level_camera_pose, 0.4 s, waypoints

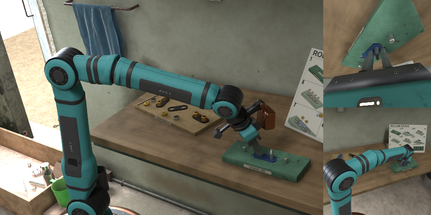R 193 901 1329, 38 92 10, -25 0 97, 22. Camera 1809, -7 46 88, 99 14 0
R548725582538592510475500597022

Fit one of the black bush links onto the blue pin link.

R546713586539592510475500597033
